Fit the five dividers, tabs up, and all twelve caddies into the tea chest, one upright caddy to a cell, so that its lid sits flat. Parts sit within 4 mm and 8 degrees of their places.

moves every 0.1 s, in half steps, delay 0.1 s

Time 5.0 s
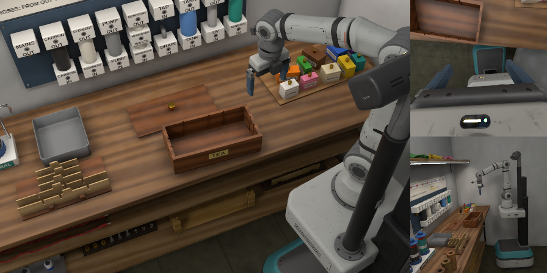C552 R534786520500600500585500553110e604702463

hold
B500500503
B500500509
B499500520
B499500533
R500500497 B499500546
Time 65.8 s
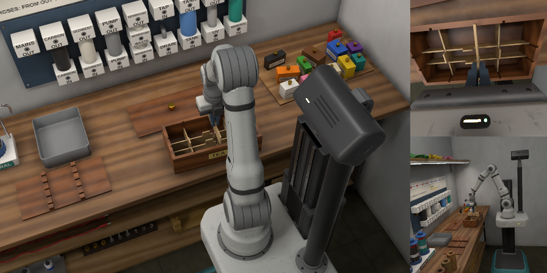C552 R494836524500600499595500531003e508709461

hold
hold
R500500500
R500504500
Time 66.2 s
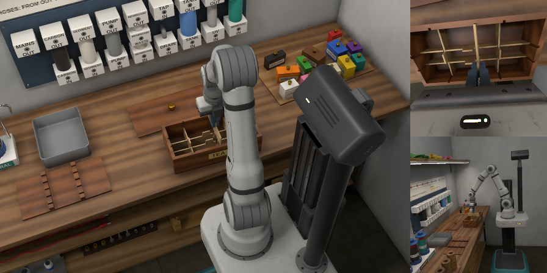C552 R494836524500600499595500531003e508709461

R500512500
R500522500
R500530500
R500530500
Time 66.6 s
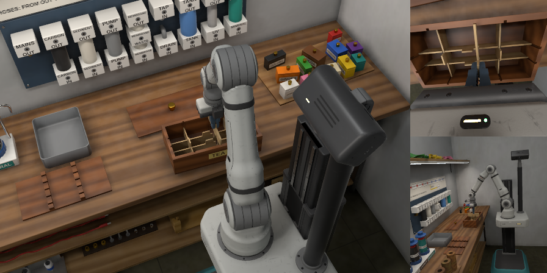C552 R494839524500600499595500531003e507710464

R500528500
R500524500
R498524499
R498524499
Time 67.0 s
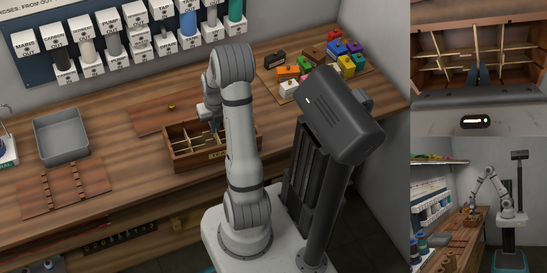C552 R494845524500600499595500531003e506712468

R500524500
R500524500
R500528500
R500526500
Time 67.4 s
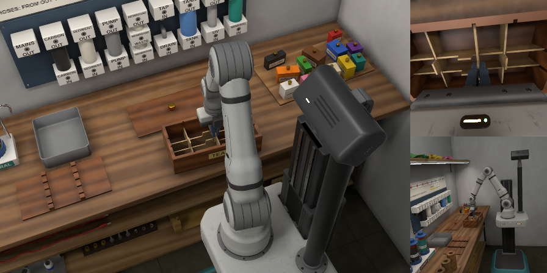C552 R494850523500600499595500531003e506715472

R500520500
R500512500
hold
hold
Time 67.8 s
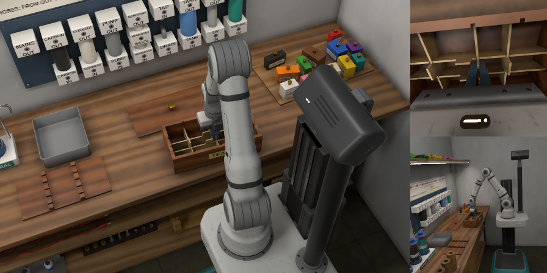C552 R494854523500600499595500531003e505716475

R499500502500500500516
hold
hold
hold
hold
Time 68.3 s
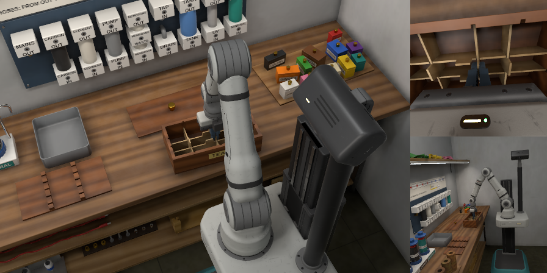C552 R494854524500600499595500531003e505716475

hold
hold
hold
R500496500
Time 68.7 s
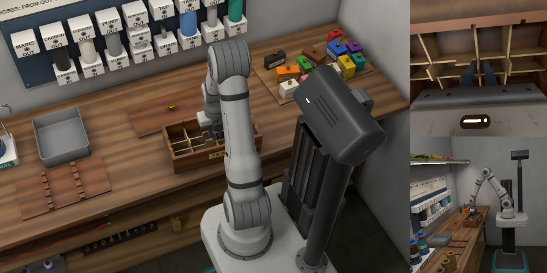C552 R494854524500600499595500531019e505716475

R501476498
R501452498
R501428498
R500416500
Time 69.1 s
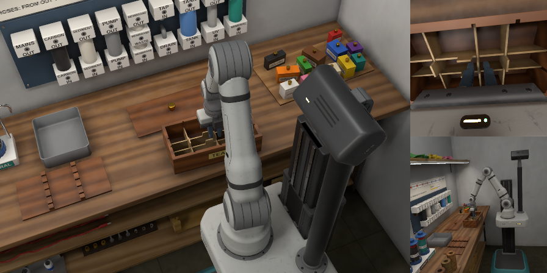C552 R494847523500600499595500531019e507712468

R500412500
R500414500
R500424500
R500438497
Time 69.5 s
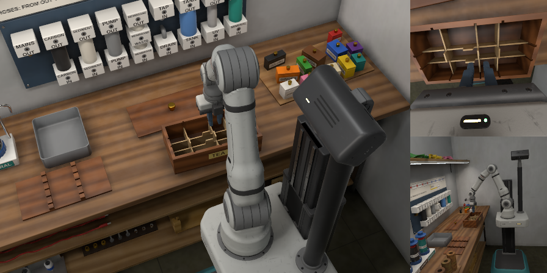C552 R494829524500600499595500531019e509707455

R500464500
R500488500
hold
hold
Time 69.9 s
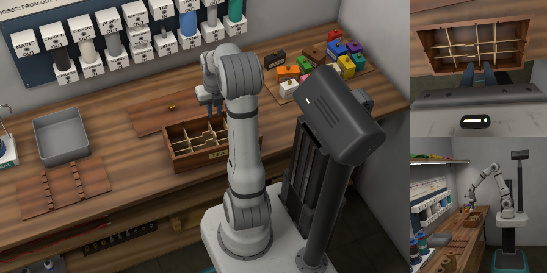C552 R494823524500600499595500531019e510706452

hold
B497500500
B492500500
B486500500
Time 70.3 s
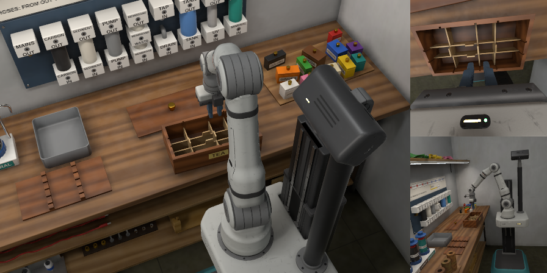C552 R496823524500600499595500531019e511706453

B481500499
B476500499
B470500499
B465500498
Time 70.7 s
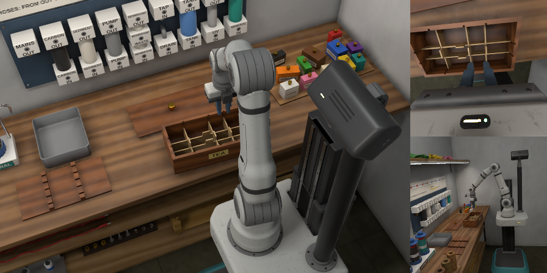C552 R505823528500600499595500531019e520706457

B461500498
B457500497
B453500497
B450500496
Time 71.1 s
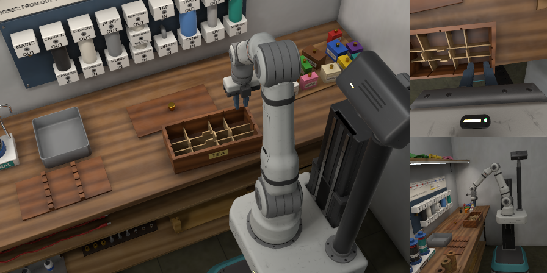C552 R521823535500600499595500531019e537706464

B448501496
B446501495
B445501496
B444501497
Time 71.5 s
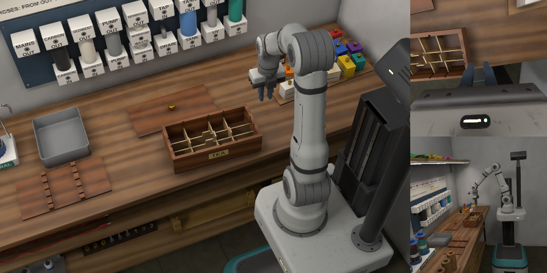C552 R543823544500600499595500531019e558706472

B445501498
B446501499
B447502499
B448502500
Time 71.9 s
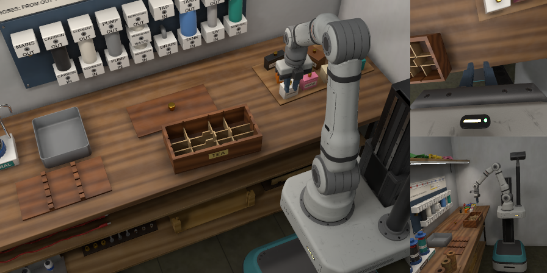C552 R565823553500600499596500530019e579706481

B451502502
B455502503
B459502503
B463502504
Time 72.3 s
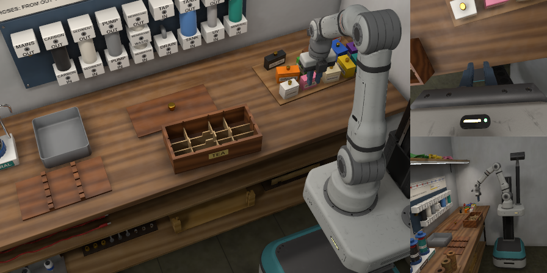C552 R584823561500600499596500529019e597706489

B467502505
B472502505
B477502506
B483502506
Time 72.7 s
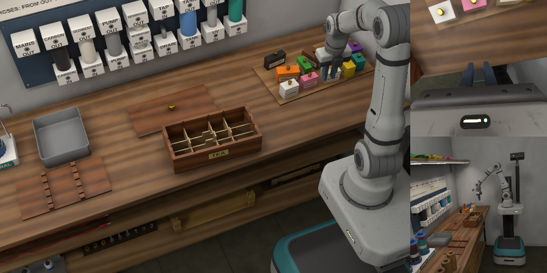C552 R595823565500600499596500528019e608706493

B489502506
B495502506
hold
hold
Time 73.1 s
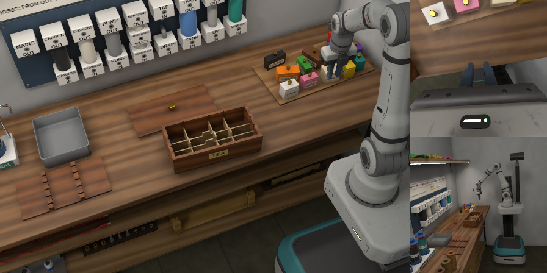C552 R598823566500600499596500529019e611706494

hold
hold
R505506522 B500500500
R510516547500500500503
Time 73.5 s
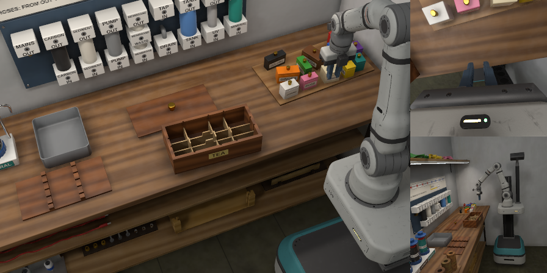C552 R598823567500600499596500529019e611706496

R517526577
R520530595500500500504
R522534607
R524538611
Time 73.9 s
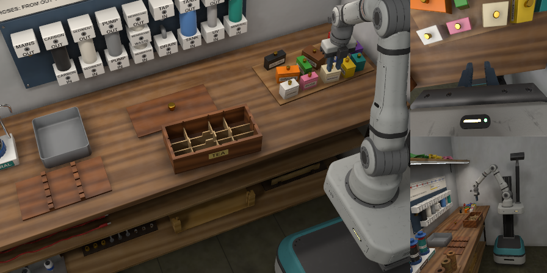C552 R602830586500600498596501529023e611714513

R522538605
R519536589
R514536558503502500500
R507536529
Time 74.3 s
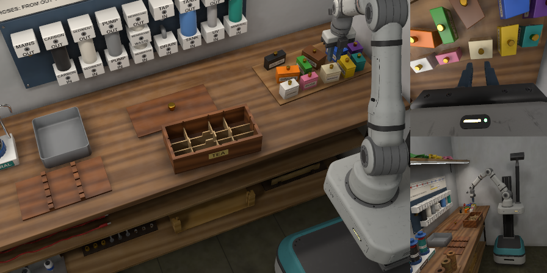C552 R606838604500600498596501528023e612724529

R501528508
R500520503
R500512500
hold
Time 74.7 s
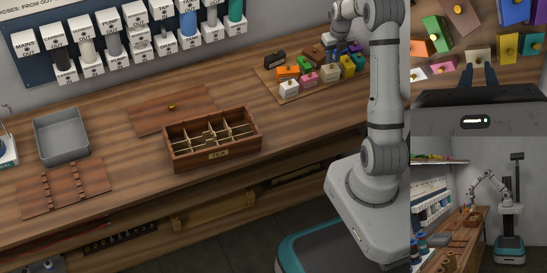C552 R606843605500600499596500528023e612726532

hold
R498498499
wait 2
R500516500
R500532500
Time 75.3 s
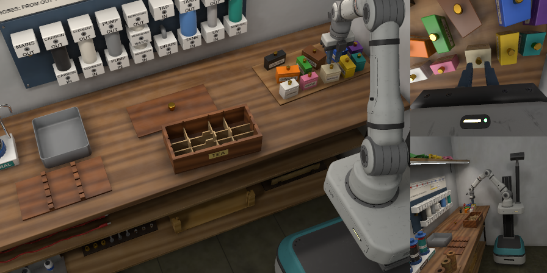C552 R606843605500600500596500528023e612727532

R500538500
R500532500
R500520500
R500506500500500500483
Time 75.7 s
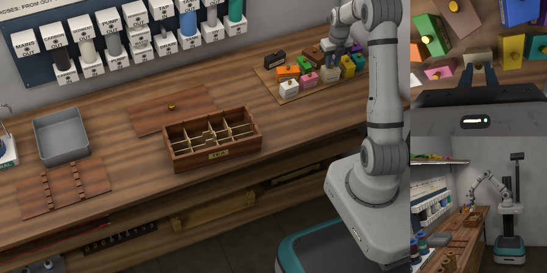C552 R606850605500600499596500528023e611730535

hold
hold
hold
hold
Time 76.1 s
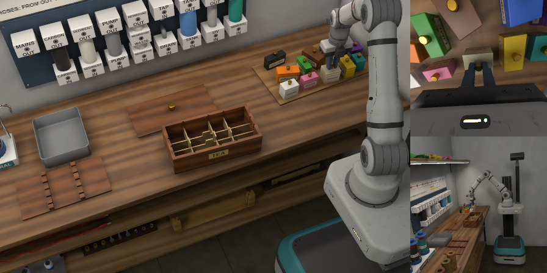C552 R606850605500600499596500528014e611729535

hold
R500496500
R500480500
R500458500
R500430500
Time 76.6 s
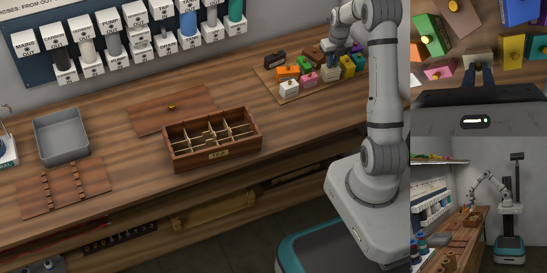C552 R606846605500600499596500528014e612728533

R497412497
R485404490
R467408480
R434430463
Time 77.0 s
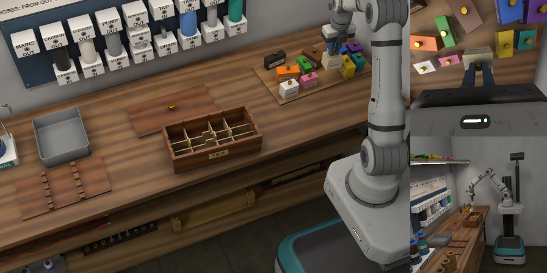C552 R603827603500600499596500528014e611720524

R407458449500498500500
R390482439
R385494435
R383500434
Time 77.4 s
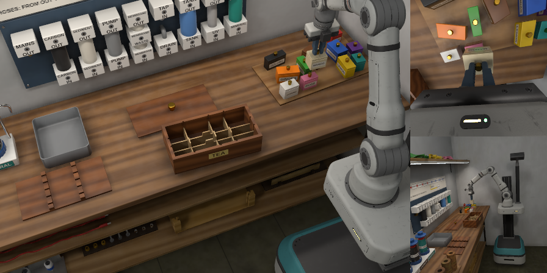C552 R582822592500600500596500529014e603715514

R383500434
R383500434
R383500434499498502500
R382500435
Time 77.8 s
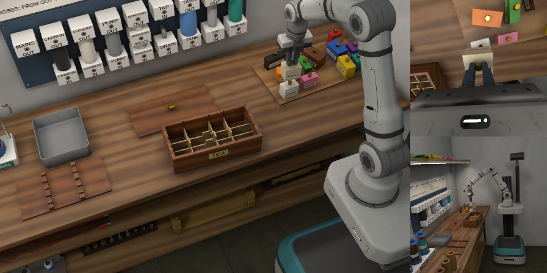C552 R557822578500600500596500529014e594713508

R382500435
R382500435
R383500434
R383500434500498500500
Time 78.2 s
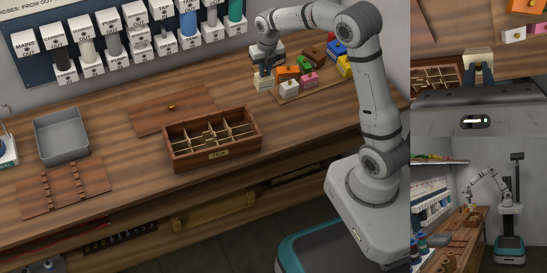C552 R532822564500600499596500530014e584715503

R382500435
R382498435
R382498435
R382498435
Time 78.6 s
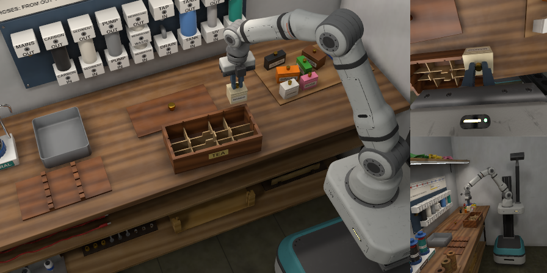C552 R507821551501600500595499530014e572719500

R383500434499498502500
R385500435
R385500435
R385500438
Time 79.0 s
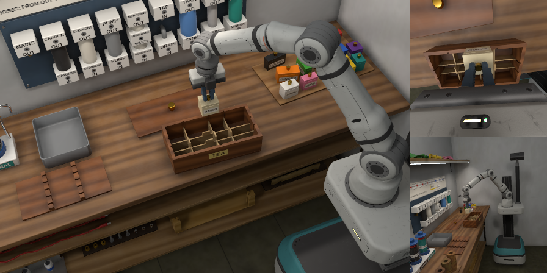C552 R483822537501600499595499531014e558726497

R390502439
R406508447
R424516457
R457522477
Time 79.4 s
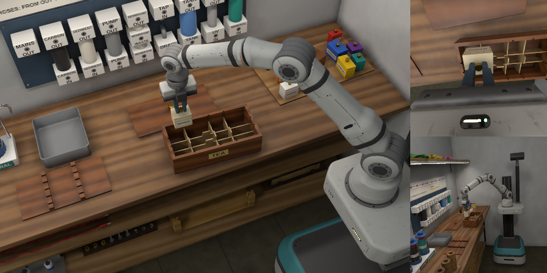C552 R462824526501600499595499531014e545737494

R484526492
R500522500
R502516501
R502508501
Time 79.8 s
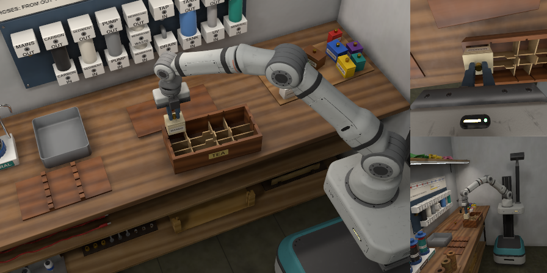C552 R460828525500600499595500531014e543739494

hold
hold
hold
R499506502
R499512502
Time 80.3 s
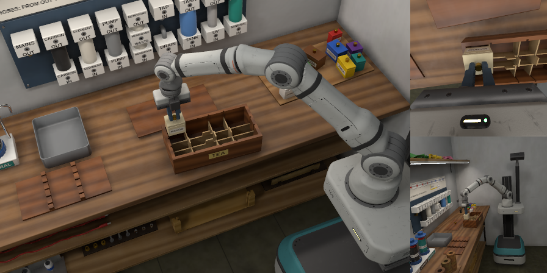C552 R460829525500600499595500531014e543740494

R500518500
R502522501
R500524500
R500524500
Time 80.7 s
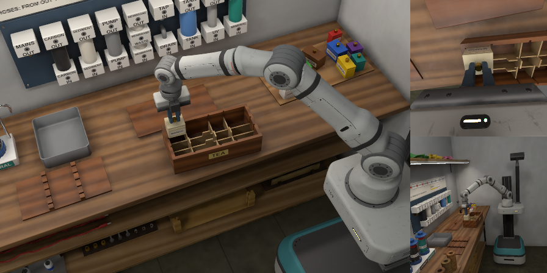C552 R460833525500600499595500531014e542741494

R501524498
R500524500
R500524500
R500524500
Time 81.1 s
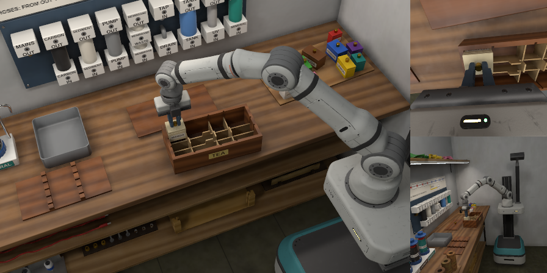C552 R460838525501600499595500531014e541743495

R500528500
R500532500
R500536500
R500532500
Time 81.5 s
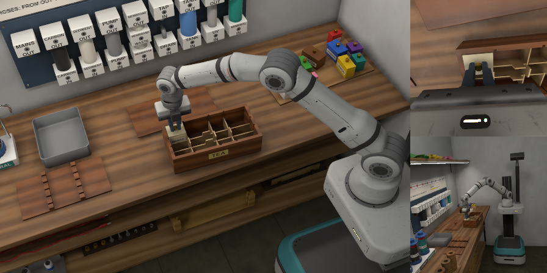C552 R460845525501600499595500531014e539746495

R502526501
R502518501
hold
R501502498
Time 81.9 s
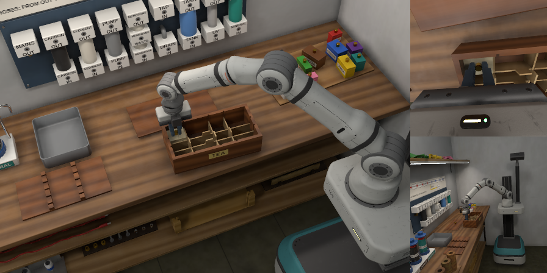C552 R460850525500600499595500531014e538747496

hold
hold
R500500500500500500511
hold
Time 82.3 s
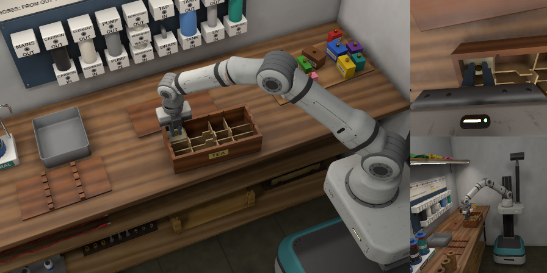C552 R461850525500600499595500531014e538747496

hold
R500500500
R500496500
R500474500
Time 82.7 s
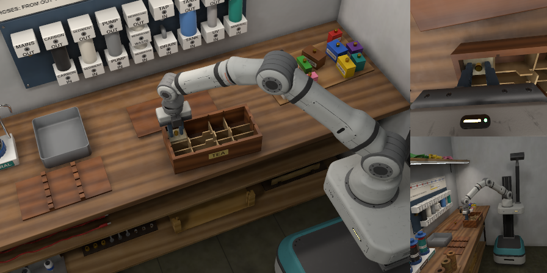C552 R461850525500600499595500531025e538747496

R503450503
R521436512
R546436526500498500500
R576454543
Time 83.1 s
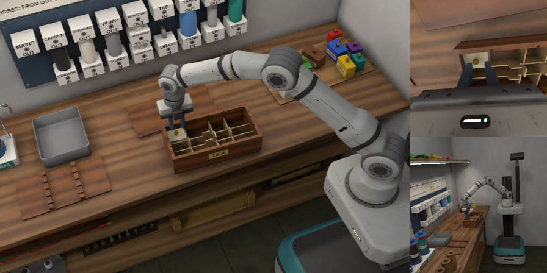C552 R463840527500600499595500531025e541743495

R597478555500498500500
R609494563
R611498564500496500500
R612500565
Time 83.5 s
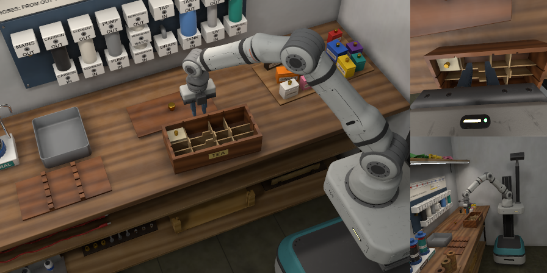C552 R487835540500600499594501533025e557729500

R612502565500496497500
R614502564
R614500564501498498500
R612500565500498500500
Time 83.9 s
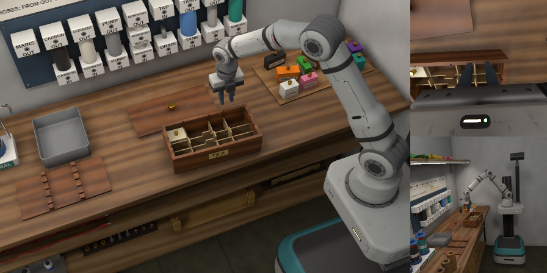C552 R511836553500600499594500535025e569722505

R612500565500498500500
R612500565501496498500
R614500564
R612500565501498498500
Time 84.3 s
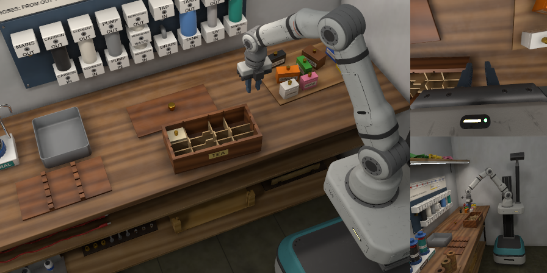C552 R534836566500600499593500537025e581719509

R612500565498498499500
R612500565
R612500565501496498500
R612500565
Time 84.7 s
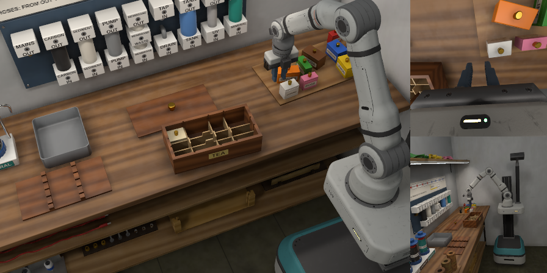C552 R558836580500600499592501539025e591718515

R609500563501498498500
R602504559500498500500
R590508552
R561520536501498498500
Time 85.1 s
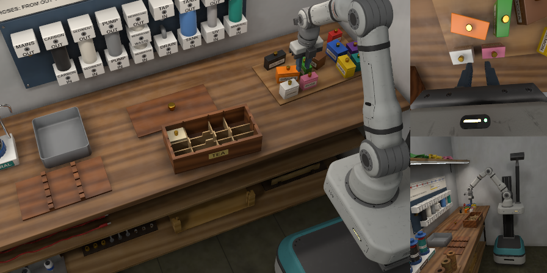C552 R580837592499600499591501541025e601720521

R533528520
R510528506
R502520501
R500512500
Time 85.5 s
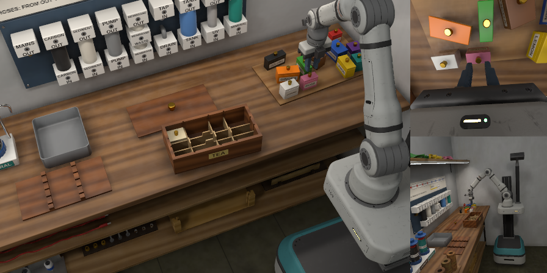C552 R584842595500600499591500541025e602722525

hold
hold
hold
R497516500
R497532500
